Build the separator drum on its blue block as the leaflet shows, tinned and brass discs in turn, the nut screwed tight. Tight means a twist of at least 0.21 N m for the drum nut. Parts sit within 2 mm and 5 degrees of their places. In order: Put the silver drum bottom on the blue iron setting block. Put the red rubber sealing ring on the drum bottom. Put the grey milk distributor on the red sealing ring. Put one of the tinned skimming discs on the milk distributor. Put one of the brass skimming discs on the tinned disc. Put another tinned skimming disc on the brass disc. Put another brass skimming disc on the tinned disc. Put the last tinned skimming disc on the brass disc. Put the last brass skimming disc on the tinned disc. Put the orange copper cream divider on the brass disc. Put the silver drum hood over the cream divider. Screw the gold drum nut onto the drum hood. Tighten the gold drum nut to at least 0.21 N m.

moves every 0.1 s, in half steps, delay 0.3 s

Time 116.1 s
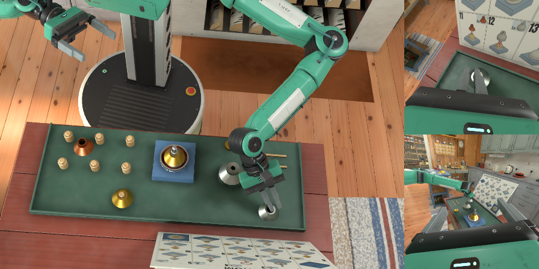C561 R453727433583507445448474418110e316740477 L574793353547569445412537471010e605742456

hold
L499504504
L499512504
L503518505
L507518506
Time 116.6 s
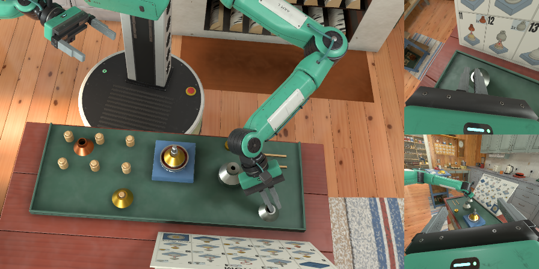C561 R452727433583507445448475418110e316740477 L574793353548569446412538471010e605742456

L507514506e500498500
L503508505e498498498
Le497500495
hold
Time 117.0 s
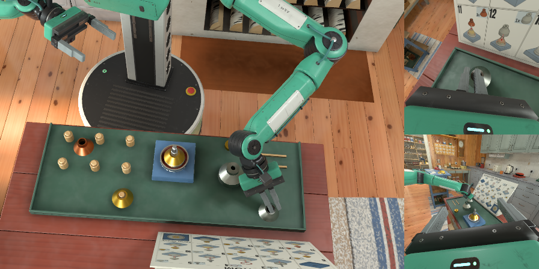C561 R452727433583507445448475418110e316740477 L575797354548569446412538471010e605743456

hold
hold
L500500502500500500490
hold
hold
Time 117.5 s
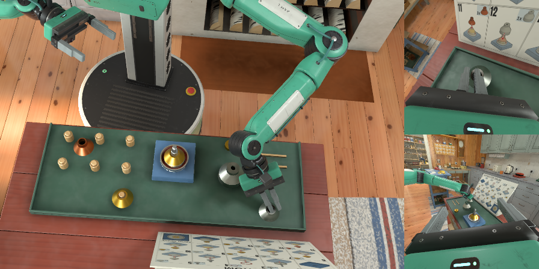C561 R452727433583507445448475418110e316740477 L575797354548569445412538471010e605742456

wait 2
L500500502
L500496502
L500494502
L500490502
L500488502
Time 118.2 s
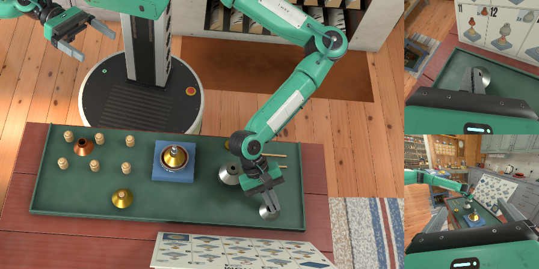C561 R452727433583507445448475418110e316740477 L575797354548569445412538471004e605742456

L502492502
L500494502
hold
hold
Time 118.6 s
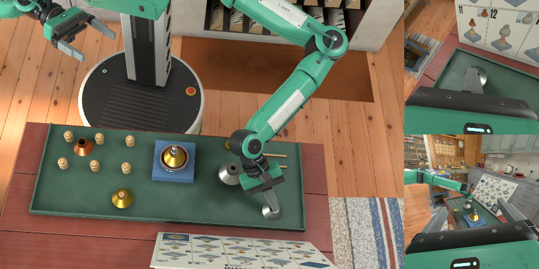C561 R452727433583507445448475418110e316740477 L575796354548569445412538471000e605742457

L498494502500506500510
L498492502500514500500
L500488502500522500500
L502488502498528500500
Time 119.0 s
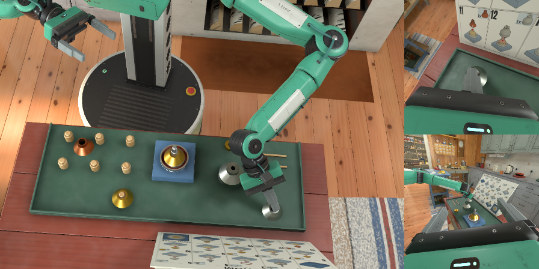C561 R452727433583507445448475418110e316740477 L575796354548569445412538471000e606742457

L502490500498526500500
L503498503500522500500
L505508503500514502500
L509514504500508502500
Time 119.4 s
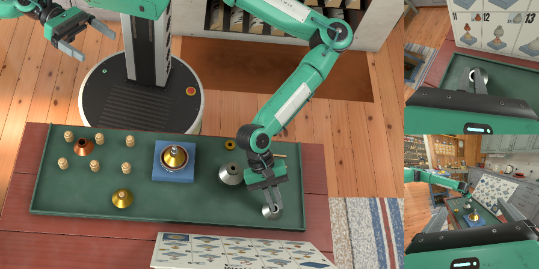C561 R453727433583507445448475418110e316740477 L575794354538569438409538486010e608739461

L507514504
L503512503
hold
L500500502
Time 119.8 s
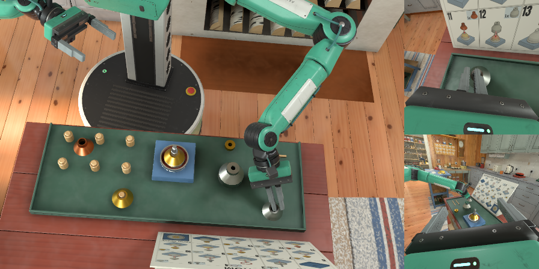C561 R452727433583507445448475418110e316740477 L577796354532569435407537494010e611737465

L500500502500500500490
hold
hold
hold
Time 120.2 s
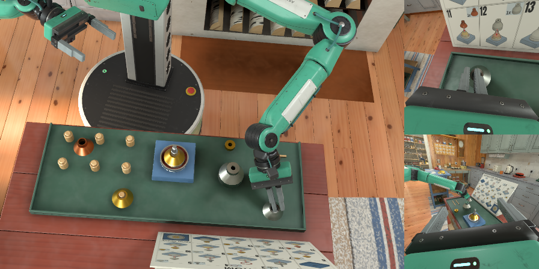C561 R452727433583507445448475418110e316740477 L577797354532569435407537494010e611737465

hold
L500498502
L500496502
L500494502
L499492504
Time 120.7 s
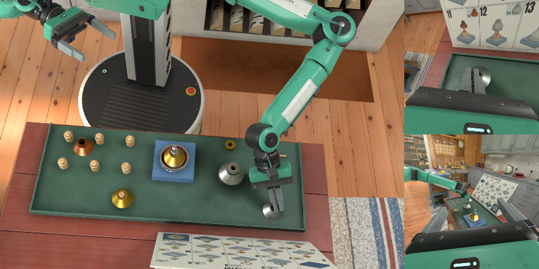C561 R452727433583507445448475418110e316740477 L577797354532568434407537494004e611737465

L497488503
L498486502
hold
hold
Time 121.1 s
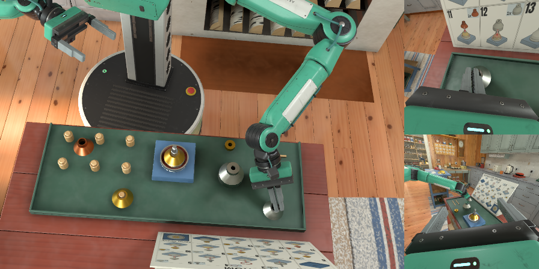C561 R453727433583507445448475418110e316740477 L578797354532569435407537494004e611737465

L500496502
hold
L497494503
L492484507500500498500
L485472513500498498500
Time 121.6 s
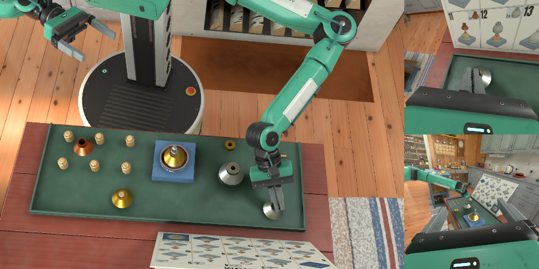C561 R453727433583507445448475418110e316740477 L577796354532569435407537494004e611737466

L467456528500496498500
L449446544499494496500
L437446556499492494500
L431450561501490494500
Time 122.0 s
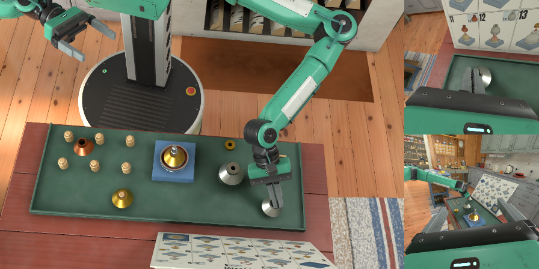C561 R453727433583507445448475418110e316740477 L576793355532569435408538494004e611736466

L428458560501490494500
L427468562501492494500
L432484557499492494500e478514460
L442498549501492496500e474518460
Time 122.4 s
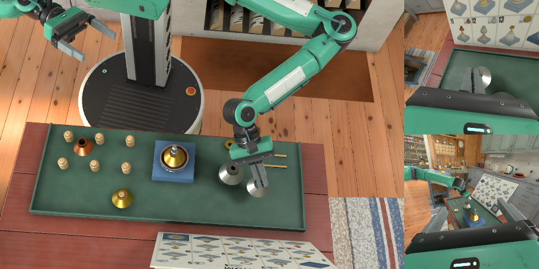C561 R452727433583507445448475418110e316740477 L564783365538568437409541489004e610736464

L458514534501494496500
L475528521
L489528512
L497520505
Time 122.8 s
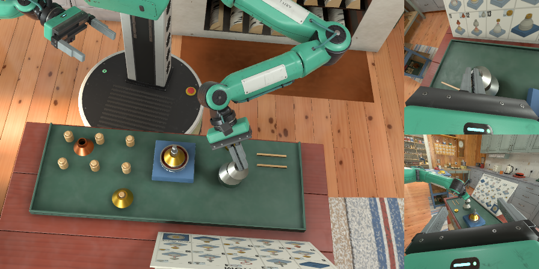C561 R452727433583507445448475418110e317740477 L549779377544566440412544484004e606739457

hold
L498502502500500500510
L497498503500500500505
hold
